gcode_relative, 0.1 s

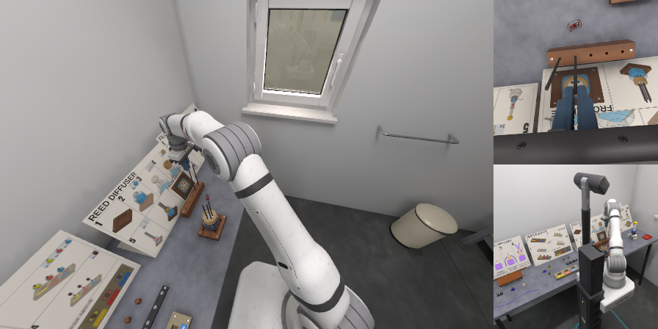R 442 559 225, 0 3 -100, -100 2 0, 4. Base. Camera 3 170 766, 68 17 -71, 24 -97 0

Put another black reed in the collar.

G91 G1 X-3.3 Y-4.4 Z19.7 A0.0 B0.0 C0.0 S0.0
